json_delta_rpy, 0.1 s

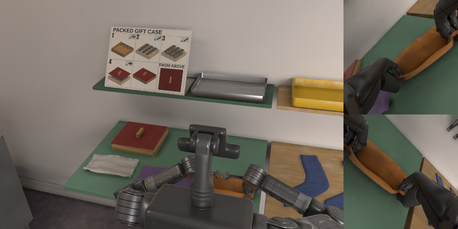R 479 -100 774, 1 0 -100, 99 11 1, 0, tips 16 42 122, 21 56 124, 4 58 124, -13 56 122, -28 57 109. L 480 87 774, 1 0 -100, -99 10 -1, 0, tips 17 -44 121, 21 -58 124, 4 -61 124, -12 -60 122, -27 -62 110. Base. Camera -597 -158 1788, 82 29 -50, 30 -95 -5

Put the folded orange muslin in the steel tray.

{"right": {"position": {"x": 1.0, "y": 0.0, "z": 0.2}, "thumb": {"thumb_x": 0.8, "thumb_y": 0.9, "thumb_z": -0.4}, "index": {"index_x": -0.7, "index_y": -1.3, "index_z": -0.6}, "middle": {"middle_x": 0.0, "middle_y": -0.9, "middle_z": -0.8}, "ring": {"ring_x": 0.0, "ring_y": -1.2, "ring_z": 0.0}}, "left": {"position": {"x": 0.9, "y": -0.5, "z": -0.1}, "index": {"index_x": 0.1, "index_y": 1.5, "index_z": -0.2}, "little": {"little_x": -0.1, "little_y": 1.5, "little_z": 0.0}}}
